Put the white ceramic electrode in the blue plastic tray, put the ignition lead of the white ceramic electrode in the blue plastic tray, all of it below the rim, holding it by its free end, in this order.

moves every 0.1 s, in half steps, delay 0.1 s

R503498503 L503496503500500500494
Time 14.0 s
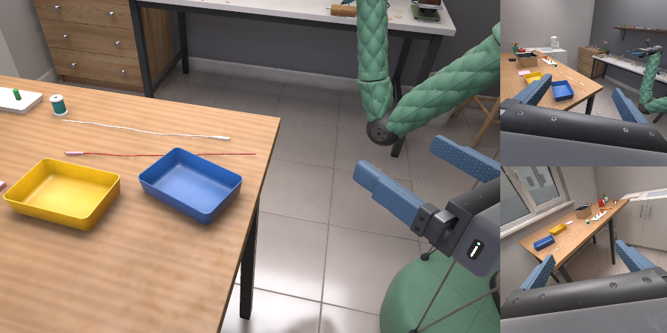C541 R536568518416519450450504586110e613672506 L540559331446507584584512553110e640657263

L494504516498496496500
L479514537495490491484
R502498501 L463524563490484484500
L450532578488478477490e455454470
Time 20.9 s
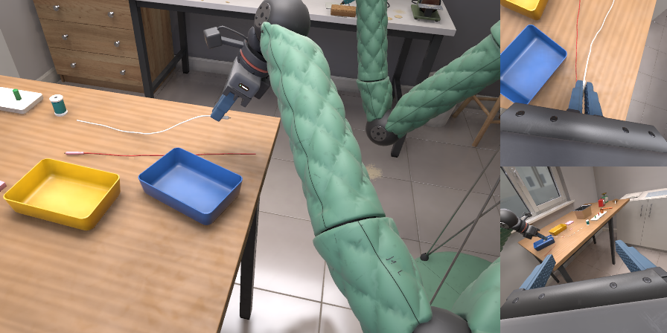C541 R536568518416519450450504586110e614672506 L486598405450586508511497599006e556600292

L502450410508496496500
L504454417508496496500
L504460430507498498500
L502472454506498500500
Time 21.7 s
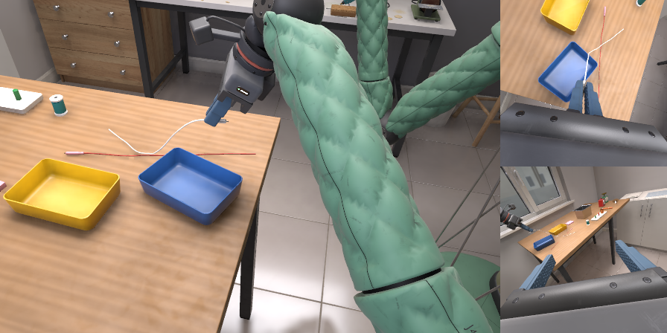C541 R536569518416519450450504586110e614672506 L486586384452587513508489599006e564597277

hold
hold
L503498503
hold
hold
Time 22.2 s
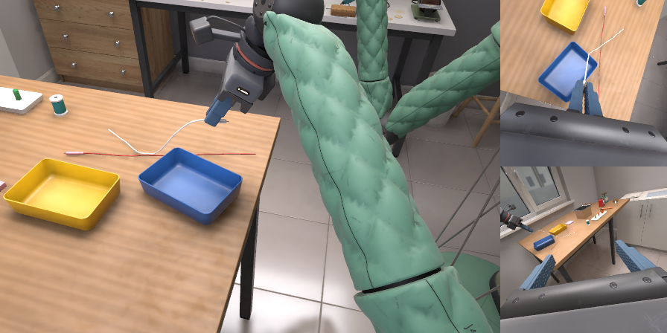C541 R536568518416519450450504586110e614672506 L486587384452586513508489599006e564597277

hold
L504486477503500500500
L506478453504498498500
L507480433504498498500
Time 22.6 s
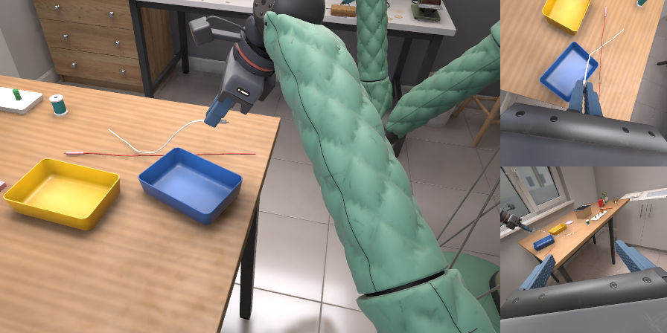C541 R536569518416519450450504586110e614672506 L487585380452587514507487599006e566596274

L505494431503496500500
L504524449497494500500
L503554471490492502500
L501580498485490503500
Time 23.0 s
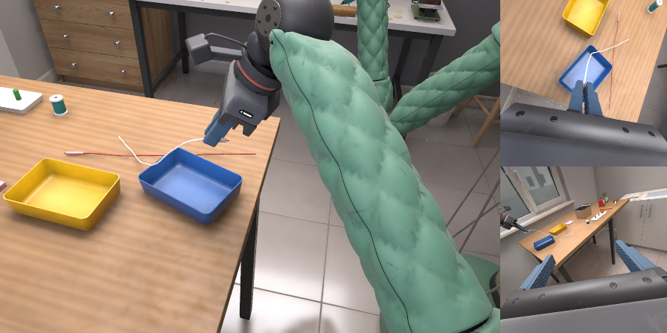C541 R536568518416519450450504586110e614672506 L487589369451587511504489599006e572597267

L501596511482488503500
R503498503 L499600523485488503500
L498592527490490502500
L498580530494494500500
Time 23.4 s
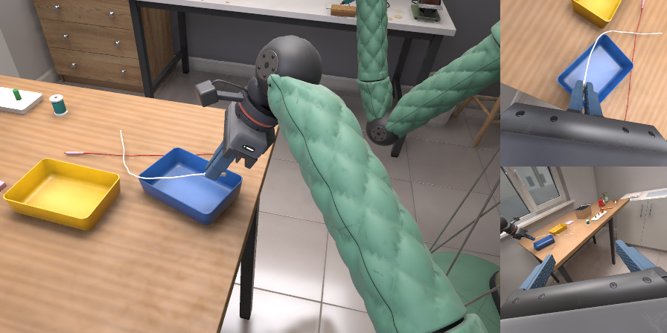C541 R536568518416519450450504586110e614672506 L487609372450586499496499600006e572604270

R503498500 L498564524
L500546516
L502530507
L503512503
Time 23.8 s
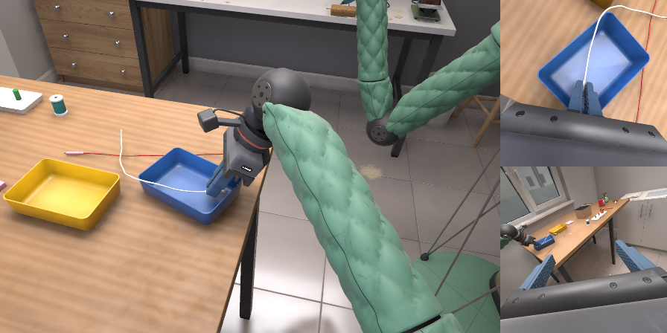C541 R536569518416519450450504586110e614672506 L486620376450586497495500600006e573609272

L502504501
hold
hold
L503496500500500500512
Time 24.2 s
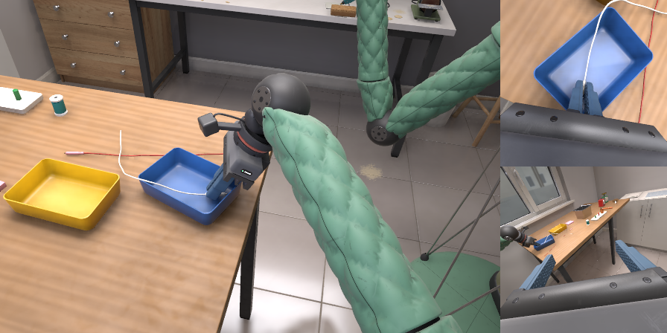C541 R536569518416519450450504586110e614672506 L486621376450586497495500600006e573610272

hold
hold
hold
L502492501
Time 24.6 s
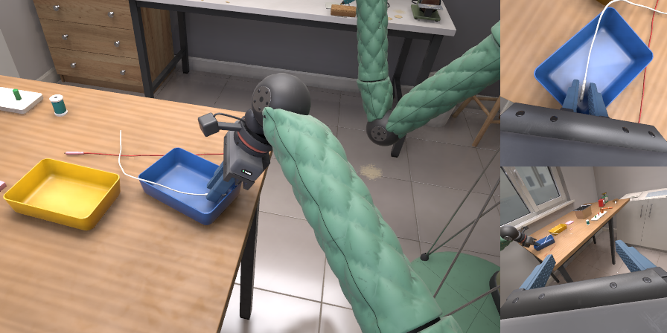C541 R536569518416519450450504586110e614672506 L486621376450586497495500600018e573609272

L500468503
L499440504500502500500
L490418512500512500500
L476414522500522500500
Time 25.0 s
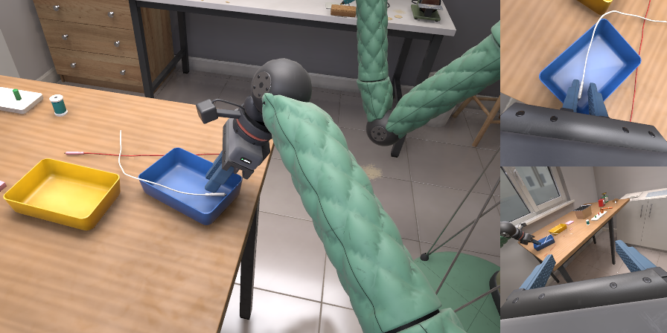C541 R536569518416519450450504586110e614672506 L485612377450586499498500600018e570606274

L455432541500536500500
L440460556499546502500
L429484566500554503500
L428496567502556501503
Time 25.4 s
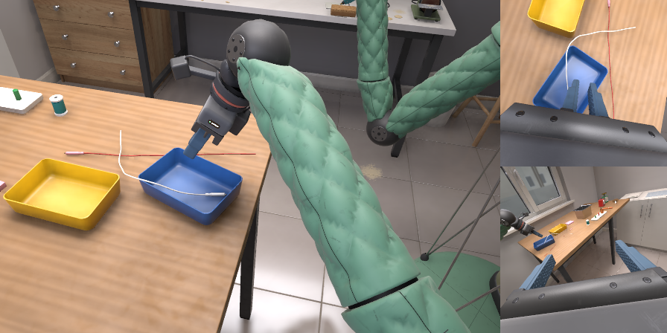C541 R536569518416519450450504586110e614672506 L473602387451586514528501596018e563600281

L429502566502556501500
L431504567503556503500
L431504567503556503500
L429504566503556503500
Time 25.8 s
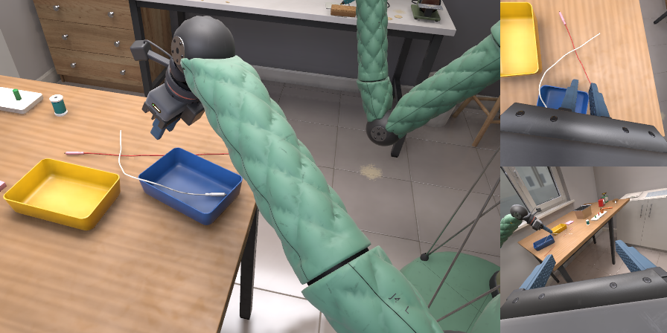C541 R536569518416519450450504586110e614672506 L459603401460586532563500578021e556599291

L428504567502558504500
L430506564500558503500
L434518563502554501500
L436530561502550501500
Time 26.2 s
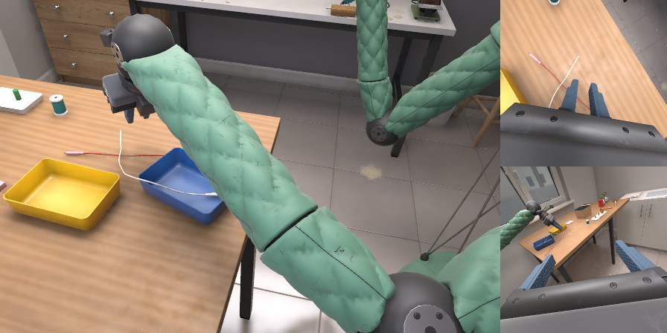C541 R536569518416519450450504586110e614672506 L444606414476586546589500546021e547595309

R503496500 L448546550502538501500
L459550536502526501500
L476544519502514501500
L488530511500508503500
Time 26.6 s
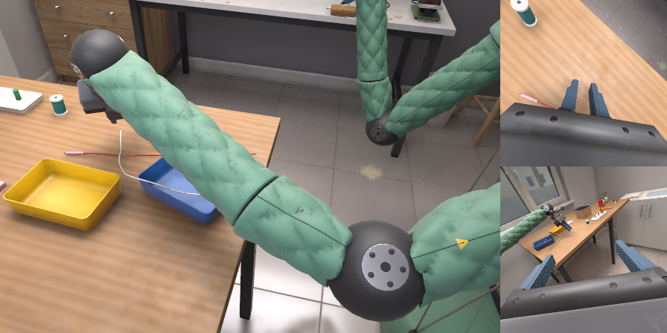C541 R536569518416519450450504586110e614672506 L434615422486585551596499527021e543595323

L495514503
L500502500
L503496500500500500500
hold
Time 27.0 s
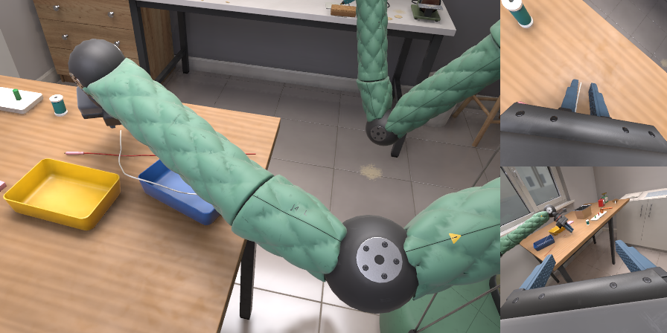C541 R536569518416519450450504586110e614672506 L434618423486585551597500525021e543596324

hold
hold
hold
hold
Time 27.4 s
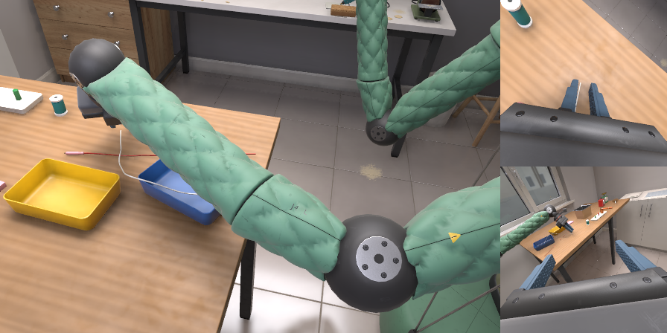C541 R536569518416519450450504586110e614672506 L434618423486585551597500525021e543596324

hold
hold
hold
hold
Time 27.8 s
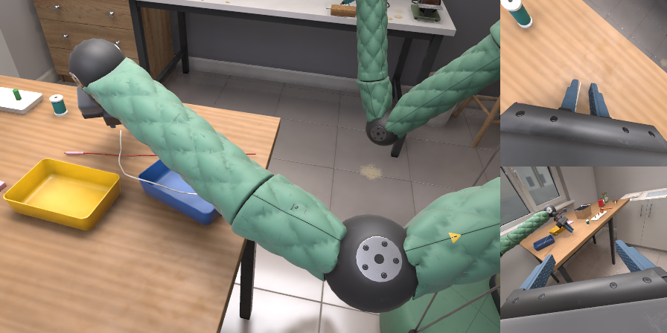C541 R536569518416519450450504586110e614672506 L434618423486585551597500525021e543596324

hold
L502508494
L503518490
L502520491
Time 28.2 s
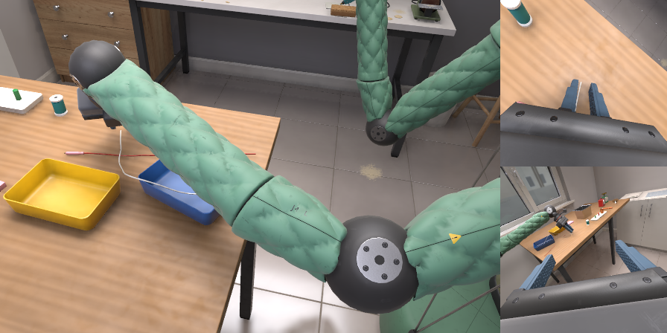C541 R536569518416519450450504586110e614672506 L434620422486585551597500525021e543597323

L503514497
L503510500
L504508498
L503502497
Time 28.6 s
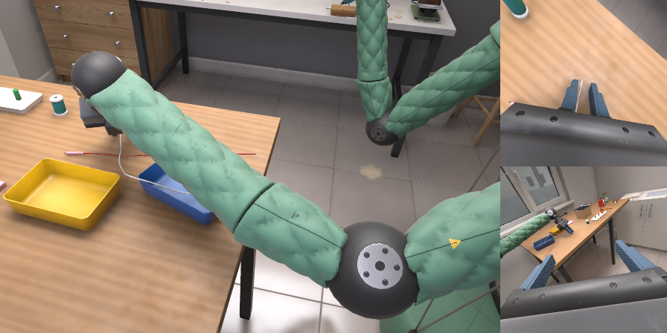C541 R536569518416519450450504586110e614672506 L434623422486585551597500525020e544598323

hold
L503500497500500500479
hold
hold
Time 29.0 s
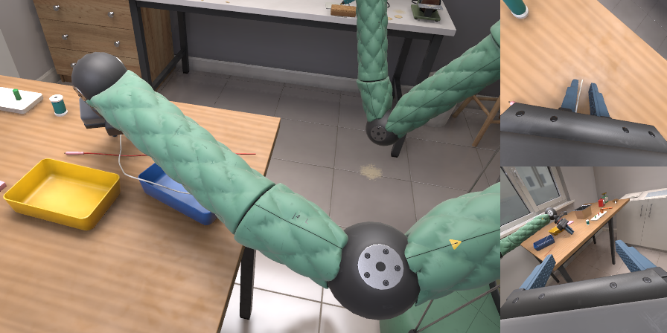C541 R536569518416519450450504586110e614672506 L434623422486585551597500525015e544598323

hold
L500496497
L505472494
L512442489497504500500
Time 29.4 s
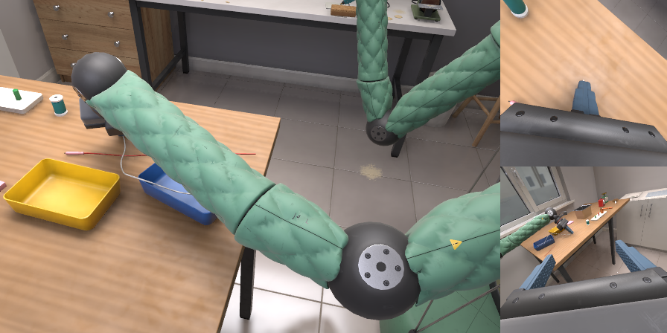C541 R536569518416519450450504586110e614672506 L434621422487585551597500525000e544598323

L528416476495512503500
L540408468491520505500e496466483
L541414464489520507500
L534432471491518505500
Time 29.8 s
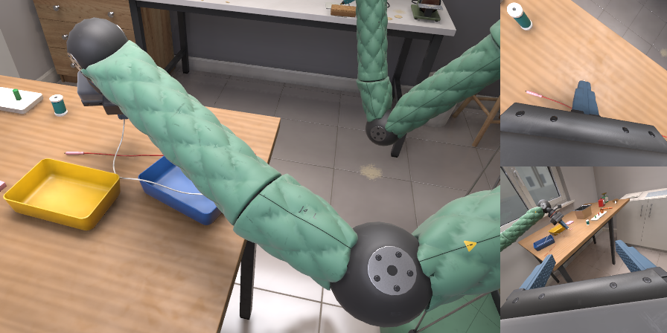C541 R536568518416519450450504586110e614672506 L440605417489587547599504515000e543591317

L521460481495512503500
L511484493
L504498498
hold
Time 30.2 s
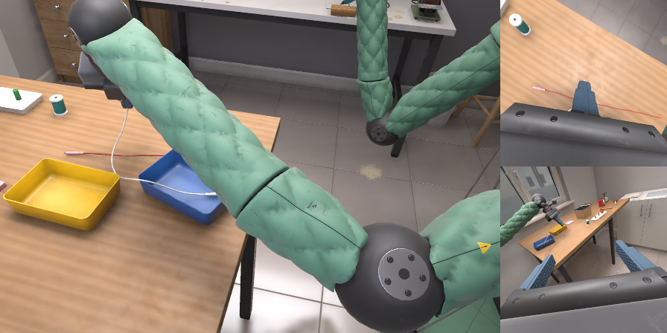C541 R536569518416519450450504586110e614672506 L443600414490588546599506509000e544588314

hold
hold
hold
L503496497
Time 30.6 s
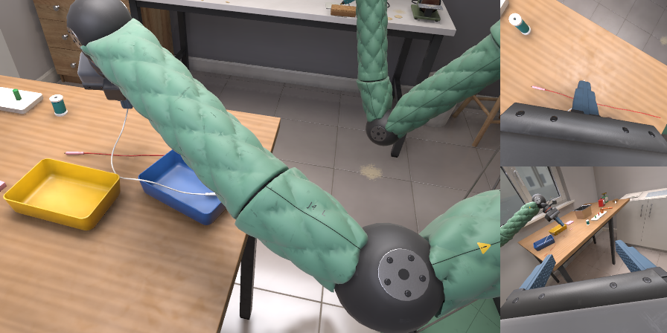C541 R536569518416519450450504586110e614672506 L443600414490588546599506509000e544588314

hold
hold
hold
L515474489496506502500
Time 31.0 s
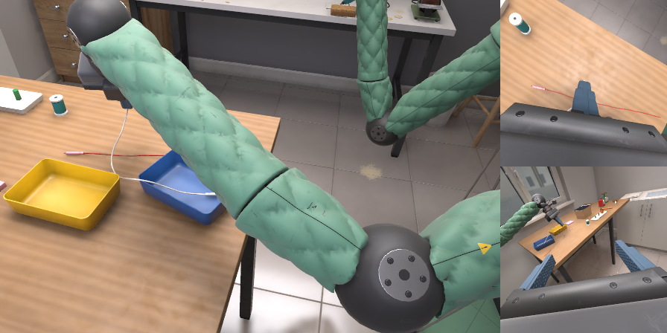C541 R536569518416519450450504586110e614672506 L443600414490588546599506509000e544588314

L528448476493514505500
L539420462491522508500
L545410452489526509500
L538408443488532511500
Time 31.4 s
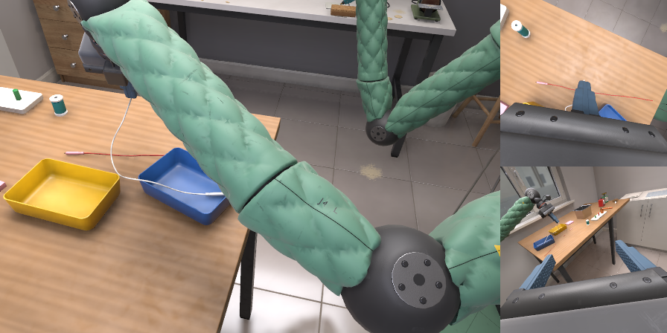C541 R536569518416519450450504586110e614672506 L450587408492591541599511496000e544581308

L526410428486538514500
L510424417486542517500
L496428405486546520500
L485436399489546522500
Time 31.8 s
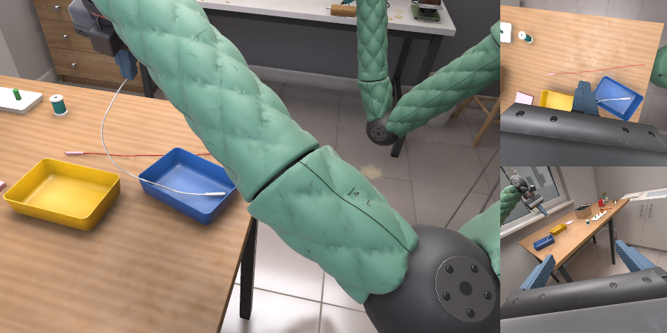C541 R536569518416519450450504586110e614672506 L452571391492593535592521466000e546571299

L483444402490544521500
L486452402493546518500
L497466414494546510500
L519494443495546503500
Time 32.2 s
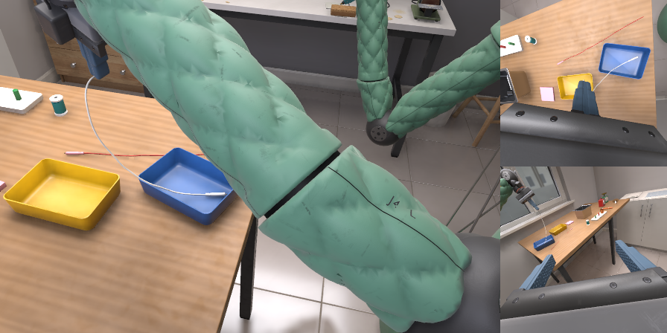C541 R536568518416519450450504586110e614672506 L449562372491594533573529438000e549565291

L540518474493548496500e504500493
L551540501490550494500e504490493
Re500500497 L555544515490554494500e504474493
R503498503 L557548522490556494500e501468496
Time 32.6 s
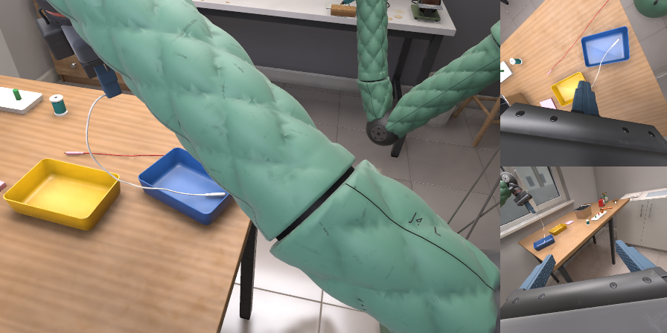C541 R536569518416519450450504586110e614672506 L458569370505596528546522414000e552562286

Re500502497 L556548521490556494500e500464500
Re500500497 L556548521488556495500e496470507
Re501500498 L554546522487554497500e494474510
L554548522486554498500e495480512
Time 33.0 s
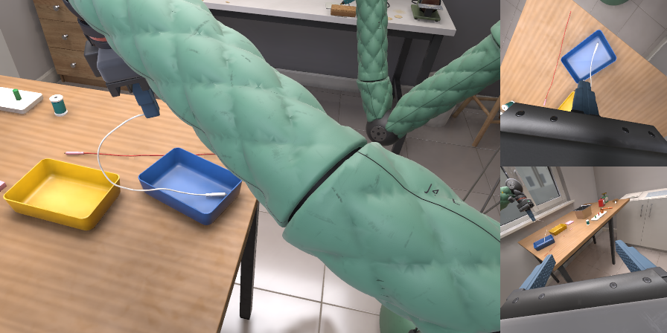C541 R536569518416519450450504586110e614672506 L469580374517597515509513401000e553555284

L554548519487556500500e495476512
Re501500493 L555548512489554501500e498480506
L560548503489552501500e501492498
Re505498491 L574556486491542498500
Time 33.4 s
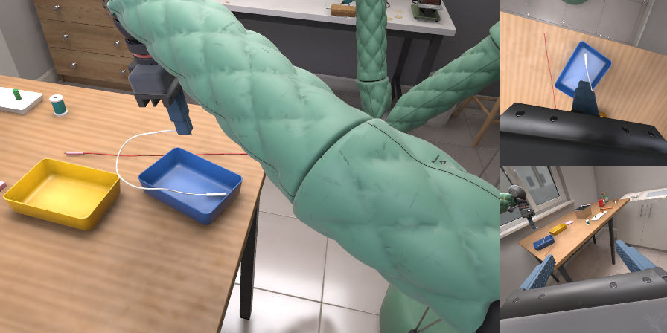C541 R536568518416519450450504586110e613672506 L480590377519598499471505404000e554550283

L584560469493532496500
R501494498 L582552452495524496500
L576548444495522496500
L557536451498516496500
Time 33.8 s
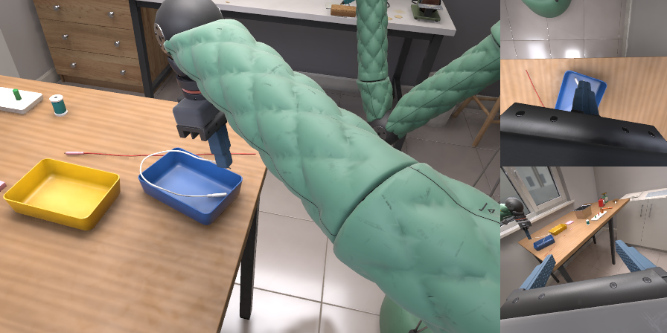C541 R536569518416519450450504586110e614672506 L497602368520598491452501412000e561555272

L534528469500512494500
L495518496500512494500
L459508521501512493500
R502500504 L438508537502514491500
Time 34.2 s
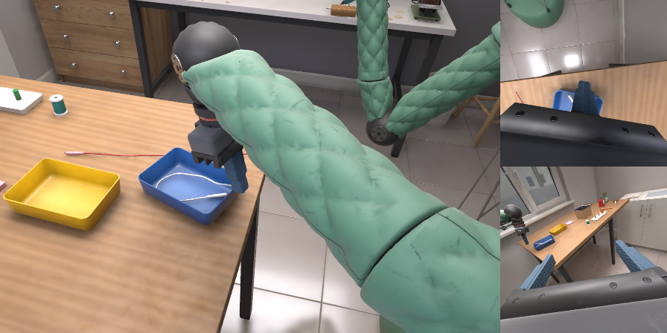C541 R536568518416519450450504586110e614672506 L497607366523597489445504417000e561557272

L438518537502514491500
L459538523501510496500
L484552507
R504494498 L500550497
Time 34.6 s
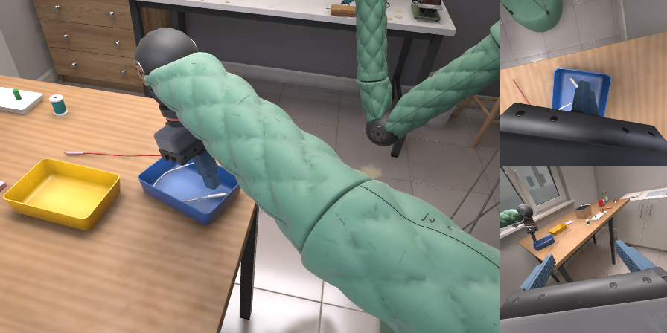C541 R536569518416519450450504586110e614672506 L487614370526596488439507421000e555561280

L503534497
L503518500
hold
hold
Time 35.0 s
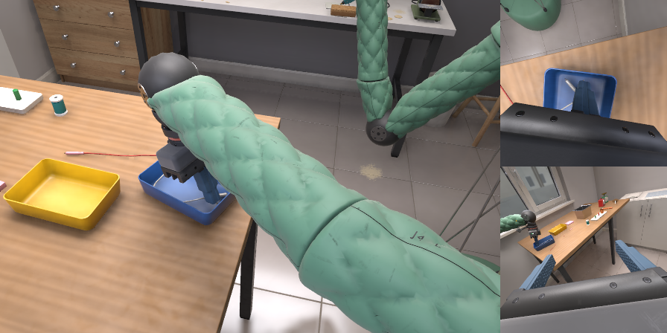C541 R536569518416519450450504586110e614672506 L488620370526596488439507421000e555563280

R504498501
hold
hold
L502496501
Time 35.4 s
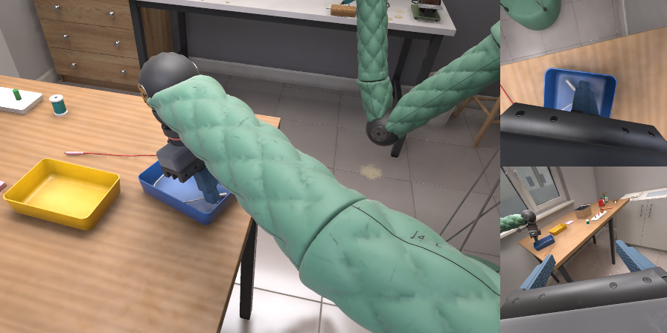C541 R536569518416519450450504586110e614672506 L488619370526596488439507421000e556563280

hold
R502496501
hold
hold
